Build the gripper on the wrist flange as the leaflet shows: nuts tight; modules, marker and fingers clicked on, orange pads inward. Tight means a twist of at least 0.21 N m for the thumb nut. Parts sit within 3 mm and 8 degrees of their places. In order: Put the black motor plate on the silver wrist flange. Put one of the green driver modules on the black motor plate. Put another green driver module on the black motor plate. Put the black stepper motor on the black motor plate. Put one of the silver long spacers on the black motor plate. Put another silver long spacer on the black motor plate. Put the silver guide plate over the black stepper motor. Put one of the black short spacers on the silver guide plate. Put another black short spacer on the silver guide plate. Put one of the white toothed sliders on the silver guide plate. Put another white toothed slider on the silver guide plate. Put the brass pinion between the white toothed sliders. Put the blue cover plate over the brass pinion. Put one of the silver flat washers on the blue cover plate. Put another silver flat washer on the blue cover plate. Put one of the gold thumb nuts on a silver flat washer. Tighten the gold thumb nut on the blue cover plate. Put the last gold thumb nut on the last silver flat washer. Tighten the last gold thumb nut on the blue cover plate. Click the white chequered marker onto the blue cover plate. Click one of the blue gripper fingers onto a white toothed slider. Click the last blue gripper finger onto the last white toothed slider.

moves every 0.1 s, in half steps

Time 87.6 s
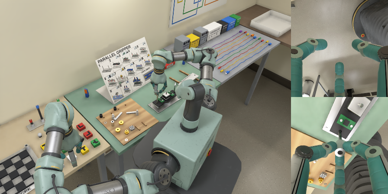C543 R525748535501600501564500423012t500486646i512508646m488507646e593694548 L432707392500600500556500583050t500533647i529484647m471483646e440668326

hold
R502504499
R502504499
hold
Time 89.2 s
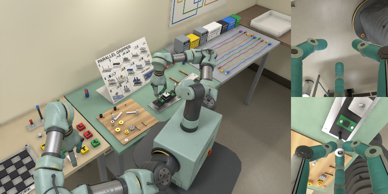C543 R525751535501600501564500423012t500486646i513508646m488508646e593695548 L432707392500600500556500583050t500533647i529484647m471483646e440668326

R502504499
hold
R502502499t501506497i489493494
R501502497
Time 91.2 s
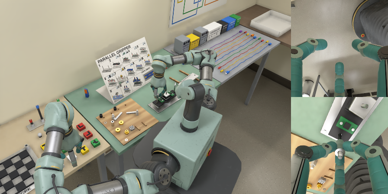C543 R525755535501600501564500423012t500486646i513508646m488508646e593697548 L432707392500600500556500583050t500533647i529484647m471483646e440668326

R502502499
R502502499
R502502499
R502502499
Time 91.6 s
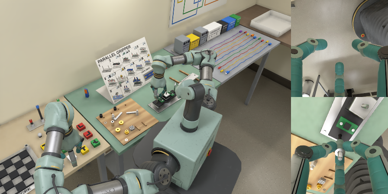C543 R525756535501600501564500423012t500486646i513508646m488508646e593697548 L432707392500600500556500583050t500533647i529484647m471483646e440668326

R502504499
hold
R501504497
hold
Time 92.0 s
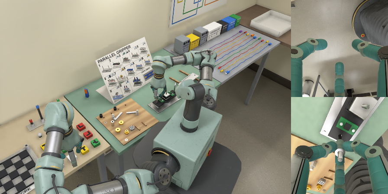C543 R525757535501600501564500423012t500486646i513508646m488508646e593697548 L432707392500600500556500583050t500533647i529484647m471483646e440668326

R501504497
hold
R502502499
R502502499
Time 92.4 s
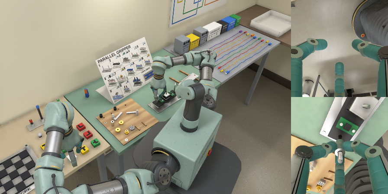C543 R525757535501600501564500423012t500486646i513508646m488508646e593698548 L432707392500600500556500583050t500533647i529484647m471483646e440668326

R502502499
R502504499
hold
R502504499
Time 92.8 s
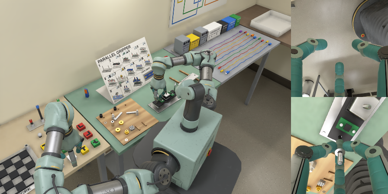C543 R525758535501600501564500423012t500486646i513508646m488508646e593698548 L432707392500600500556500583050t500533647i529484647m471483646e440668326

hold
R501504497
hold
R502504499
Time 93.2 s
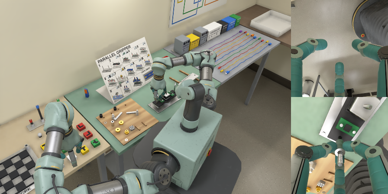C543 R525759535501600501564500423012t500486646i513508646m488508646e593698548 L432707392500600500556500583050t500533647i529484647m471483646e440668326

hold
R502502499
R502502499
R501504497
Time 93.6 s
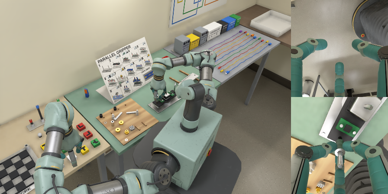C543 R525760535501600501564500423012t500486646i513508646m488508646e593698548 L432707392500600500556500583050t500533647i529484647m471483646e440668326

hold
R502504499
Rt501506497i489495494
R502502499
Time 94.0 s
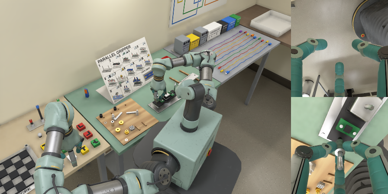C543 R525761535501600501564500423012t500486646i512508646m488508646e593699548 L432707392500600500556500583050t500533647i529484647m471483646e440668326

R502502499
R501502497
R499504498
hold
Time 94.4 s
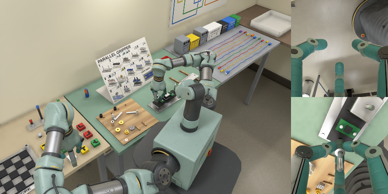C543 R525761535501600501564500423012t500486646i512508646m488507646e593699548 L432707392500600500556500583050t500533647i529484647m471483646e440668326

R500502500
R502502499
R502502499
R502504499
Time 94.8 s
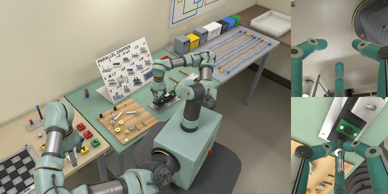C543 R525762535501600501564500423012t500486646i512508646m488507646e593699549 L432707392500600500556500583050t500533647i529484647m471483646e440668326

hold
R502504499
hold
hold
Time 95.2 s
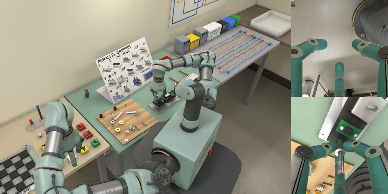C543 R525763535501600501564500423012t500486646i512508646m488507646e593700549 L432707392500600500556500583050t500533647i529484647m471483646e440668326

R501500497
hold
Rt501506497i490493494
hold
hold
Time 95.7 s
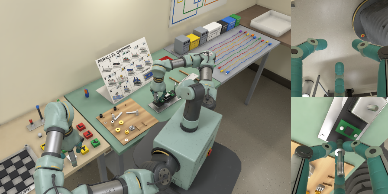C543 R525763535501600501564500423012t500486646i512508646m488507646e593700549 L432707392500600500556500583050t500533647i529484647m471483646e440668326

R502504499
R502510499
R502510499
hold
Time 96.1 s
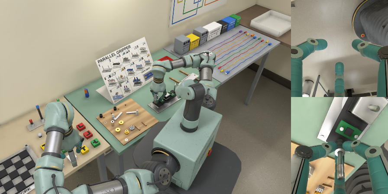C543 R525764535501600501564500423012t500486646i512508646m488507646e593700549 L432707392500600500556500583050t500533647i529484647m471483646e440668326

hold
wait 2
Rt500503499i495497498m505498498
R501498497t500501500i499500500m501500500
Rt500498500i501501500m499501500
